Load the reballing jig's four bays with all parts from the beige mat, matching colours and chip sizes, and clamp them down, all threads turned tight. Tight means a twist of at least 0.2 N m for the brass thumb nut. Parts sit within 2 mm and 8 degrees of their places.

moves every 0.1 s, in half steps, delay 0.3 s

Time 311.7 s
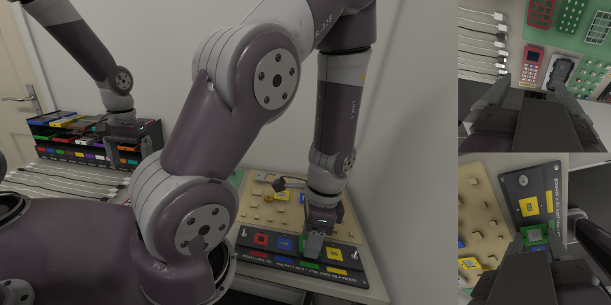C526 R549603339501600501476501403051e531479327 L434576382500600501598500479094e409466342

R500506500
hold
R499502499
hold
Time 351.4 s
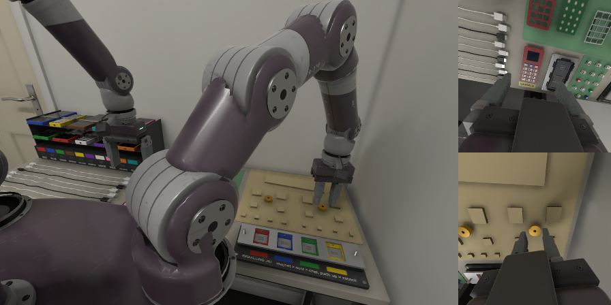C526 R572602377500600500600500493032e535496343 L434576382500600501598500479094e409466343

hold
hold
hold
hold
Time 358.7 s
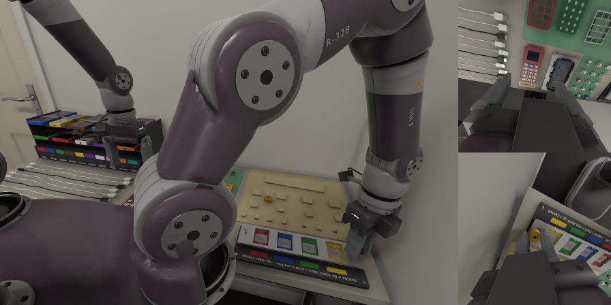C526 R573600333501600501405501470025e537485319 L434576382500600501598500479094e410466343

R497502500500466500500e507500501
R500498500500428500500 Le500500500
R499496499500404500500
R496498499500394500500
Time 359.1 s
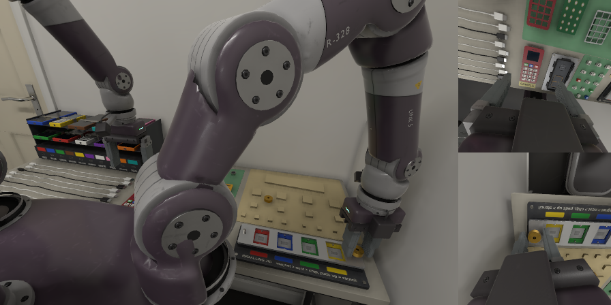C526 R573601333501600500400501497033e537485319 L434576382500600501598500479094e410466343

R497496500500392500500
R499498499501392501500e506498500
R499498499501392501500 Le500500500
R499498499501392499500
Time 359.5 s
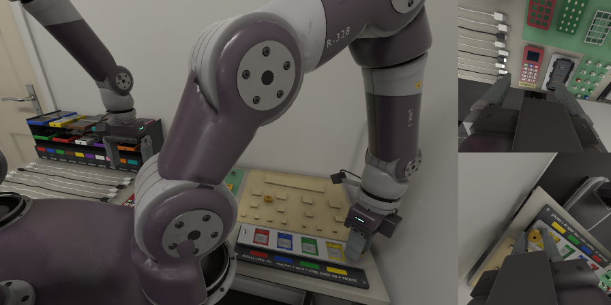C526 R573601333501600500425501434033e537485319 L434576382500600501598500479094e410466343

R499498499501390499500e501500501
R499496499500392500500 Le500500500
R499498499500392500500
R497498500500392500500
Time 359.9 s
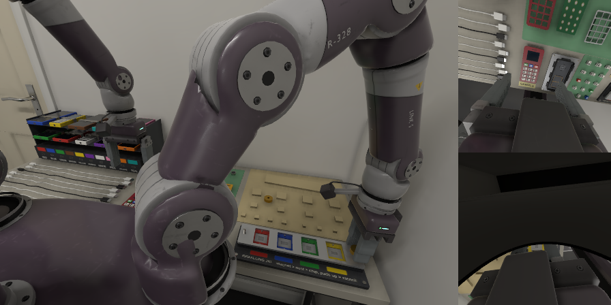C526 R573601333501600501494501400033e537486319 L434576382500600501598500479094e410466343

R496496499501392499500
R496498499501392499500e504498501
R499498499500392500500 Le500500500
R500500500500390500500
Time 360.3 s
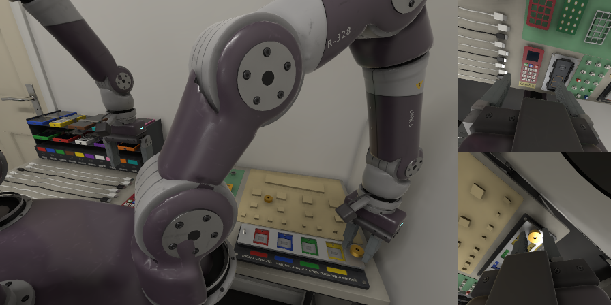C526 R573601333500600500567500426033e537485319 L434576382500600501598500479094e410466343

R499500499500394500500
R499496499501414499500
R497496497501438499500e504496501
R497498497500466500500 Le500500500
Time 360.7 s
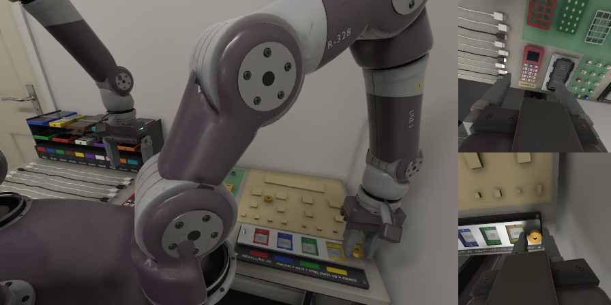C526 R573601333500600501600500496033e537486319 L434576382500600501598500479094e410466343

hold
R497498500
hold
hold
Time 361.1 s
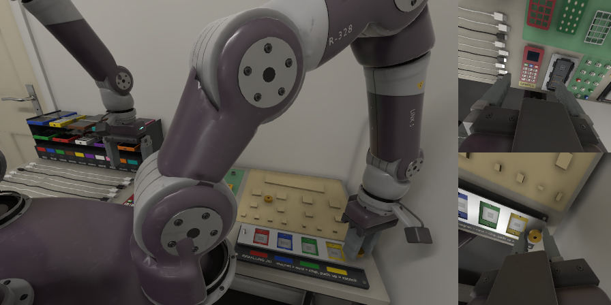C526 R573601333500600500594500534033e538485319 L434576382500600501598500479094e410465343

hold
R499498499500522500481
R499498499500548500500
R499498499500576500500
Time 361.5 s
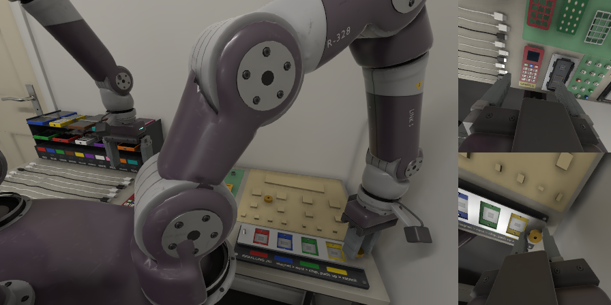C526 R573601333500600500594500534033e537485319 L434576382500600501598500479094e410466343

R499498499499596499500
R499498499499606499500e504498501
R497498500500608500500 Le500500500
R497498500500608500500
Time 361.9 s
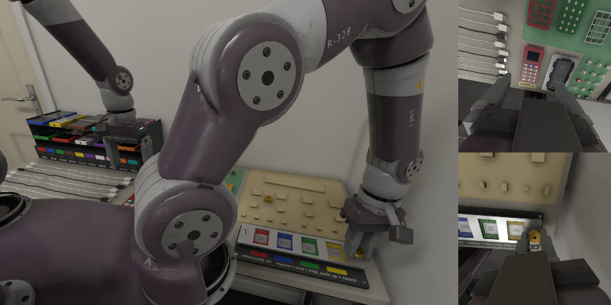C526 R573601333500600501600500493025e537485319 L434576382500600501598500479094e410466343

R497498500500608500500
R497498500500608500500
R497498500500608500500
R497498500500608500500e506498500
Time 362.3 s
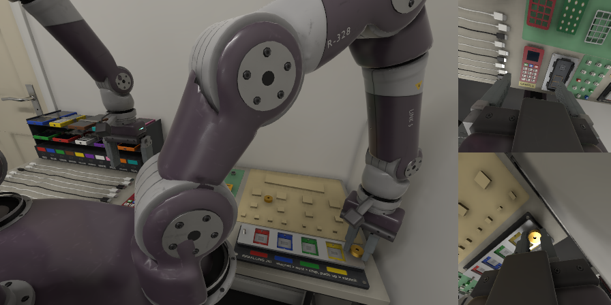C526 R573601333501600500566500425025e537485319 L434576382500600501598500479094e410466343

R497498500500608500500 Le500500500
R497498500500610500500
R497498500500610500500
R497498500500608500500e506498500
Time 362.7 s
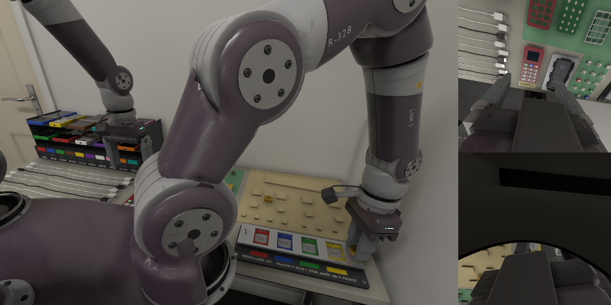C526 R573601333501600500493500400024e537485319 L434576382500600501598500479094e410466343

R497498500500608500500 Le500500500
R497498500500608500500
R497498500500604500500
R497498500500586500500e507500501
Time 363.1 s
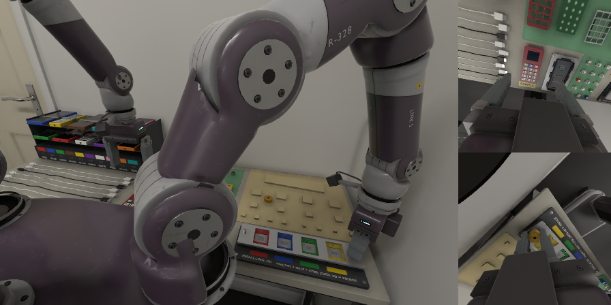C526 R573601333501600500424501435024e537485319 L434576382500600501598500479094e410466343

R497498500500560500510 Le501500501
R497498500500514500509
R499498499500466500500
R499496499500426500500
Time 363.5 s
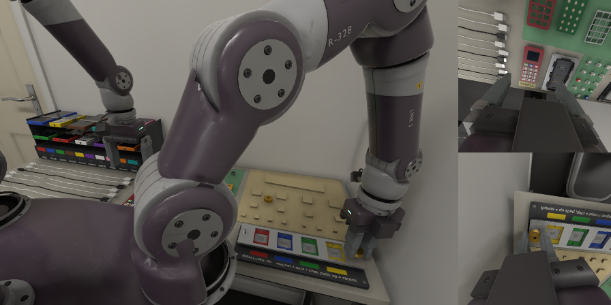C526 R573601333501600501400501498024e537485319 L434576382500600501598500479094e410466343

R499498499500404500500
R499498499500394500500
R499498499500392500500
R497498500500392500500
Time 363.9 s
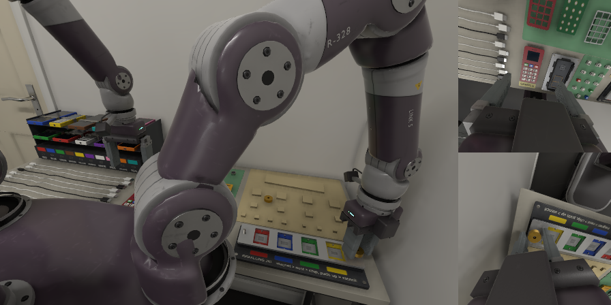C526 R573601333501600500405501468033e537485319 L434576382500600501598500479094e409466343

R497498500500392500500
R499498499500392500500e506498500
R499498499501392501500 Le500500500
R499498499503392500500
